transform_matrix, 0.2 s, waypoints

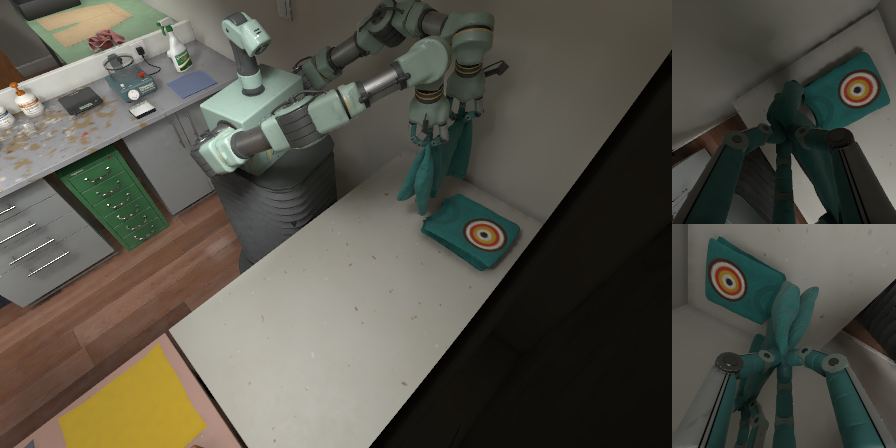R 557 68 322, 5 22 -98, -97 22 0, 2, tips 0 -10 143, 7 5 142, -7 5 143. L 588 205 326, 3 24 -97, 98 -22 -3, 0, tips 0 12 144, 4 -4 141, -5 -3 143. Base. Camera 785 -636 901, -38 49 -78, 83 56 -6
right matrix: -0.217 -0.975 0.052 0.557 -0.951 0.223 0.216 0.068 -0.222 -0.003 -0.975 0.322; gripper: 0.002; thumb: 0.000 -0.010 0.143; index: 0.007 0.005 0.142; middle: -0.007 0.005 0.143
left matrix: 0.219 0.975 0.027 0.588 0.946 -0.219 0.238 0.205 0.238 -0.027 -0.971 0.326; gripper: 0.000; thumb: 0.000 0.012 0.144; index: 0.004 -0.004 0.141; middle: -0.005 -0.003 0.143
base: 0.000 0.000 0.000

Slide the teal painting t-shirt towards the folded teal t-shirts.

right matrix: -0.224 -0.974 0.021 0.546 -0.949 0.223 0.222 0.071 -0.221 0.029 -0.975 0.324; gripper: 0.023; thumb: 0.000 0.013 0.128; index: -0.020 -0.011 0.118; middle: 0.020 -0.011 0.118
left matrix: 0.220 0.975 0.017 0.577 0.947 -0.218 0.238 0.207 0.235 -0.037 -0.971 0.328; gripper: 0.025; thumb: 0.000 -0.012 0.128; index: -0.021 0.012 0.118; middle: 0.022 0.012 0.117
